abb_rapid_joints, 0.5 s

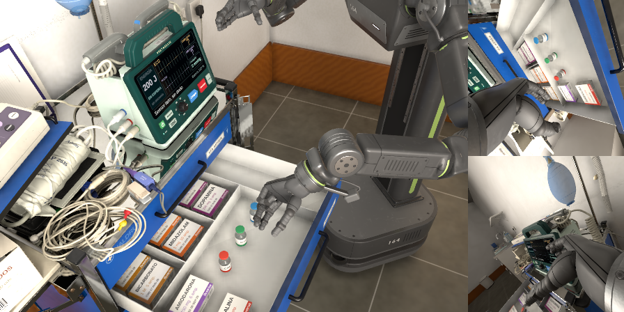R joints 32 34 -36 144 14 -67 117, 461 -27 412, 37 89 -25, 93 -38 4, 81, tips 13 -10 103, 18 89 104, 3 90 105, -11 90 102, -24 88 86. L joints 8 56 -3 102 -127 55 85, 557 441 213, 74 51 -45, -24 81 53, 46, tips 13 -11 104, 20 -69 106, 5 -69 105, -8 -34 56, -18 -33 50. Torso joints 617. Camera 714 892 866, -16 -70 -69, -96 28 -7
T_ROB_R: MoveAbsJ [31.7,34.2,-36.0,143.7,14.2,-67.4,117.0], vmax, fine, tool0;
T_ROB_R: g_MoveTo 80.6;
T_ROB_R: Set_thumb [12.5,-10.3,103.3];
T_ROB_R: Set_index [17.8,89.0,104.3];
T_ROB_R: Set_middle [3.3,89.6,105.3];
T_ROB_R: Set_ring [-10.6,89.9,102.2];
T_ROB_R: Set_little [-23.6,87.8,85.8];
T_ROB_L: MoveAbsJ [8.5,55.9,-3.1,102.3,-127.2,55.2,84.8], vmax, fine, tool0;
T_ROB_L: g_MoveTo 45.7;
T_ROB_L: Set_thumb [12.7,-10.5,104.5];
T_ROB_L: Set_index [19.8,-69.0,105.6];
T_ROB_L: Set_middle [5.2,-68.7,105.3];
T_ROB_L: Set_ring [-8.4,-33.7,56.0];
T_ROB_L: Set_little [-18.1,-33.2,49.7];
Set_torso [616.6];

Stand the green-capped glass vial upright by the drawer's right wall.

T_ROB_R: MoveAbsJ [31.6,34.3,-36.0,143.7,14.2,-67.3,117.0], vmax, fine, tool0;
T_ROB_L: MoveAbsJ [10.5,36.4,-2.1,92.2,-125.3,50.0,103.0], vmax, fine, tool0;
T_ROB_L: g_MoveTo 46.3;
T_ROB_L: Set_thumb [12.8,-10.4,104.5];
T_ROB_L: Set_index [19.8,-69.1,105.6];
T_ROB_L: Set_middle [5.2,-68.9,105.3];
T_ROB_L: Set_ring [-8.5,-33.0,55.5];
T_ROB_L: Set_little [-17.9,-33.2,49.6];
